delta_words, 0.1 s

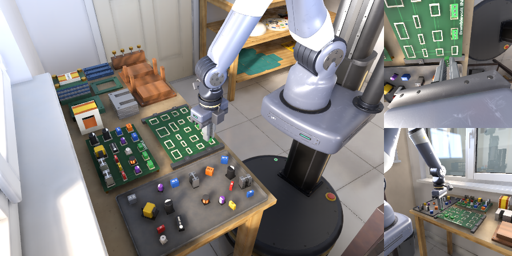R 41 589 635, -1 100 0, 74 1 67, 11. Base. Camera 655, -1 66 75, 100 2 0

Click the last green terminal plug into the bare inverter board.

R right 10 down 10 away 21 cw 11 close 11 B500500500
